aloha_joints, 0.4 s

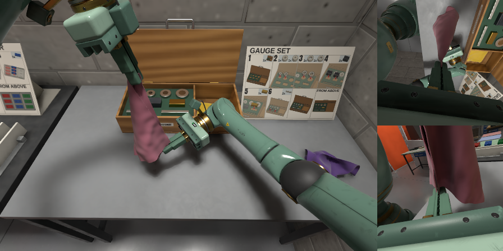R joints 48 5 -46 55 146 -109 -58, 416 67 152, -53 83 -18, 84 54 -1, 2. L joints 90 30 -54 104 156 -142 -148, 418 102 400, -5 -25 -97, 98 -18 0, 2. Torso joints 390. Base. Head 0 50. Camera 126 0 603, 64 0 -77, 0 -100 0
[1.565, 0.518, -0.947, 1.812, 2.731, -2.484, -2.576, 0.02, 0.829, 0.079, -0.795, 0.956, 2.549, -1.898, -1.014, 0.02, 0.390, 0.000, 0.000, 0.000, -0.002, 0.872]

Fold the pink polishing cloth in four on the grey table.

[1.565, 0.517, -0.947, 1.812, 2.732, -2.485, -2.577, 0.00, 0.829, 0.080, -0.796, 0.957, 2.550, -1.898, -1.014, 0.00, 0.390, 0.000, 0.000, 0.000, -0.002, 0.872]
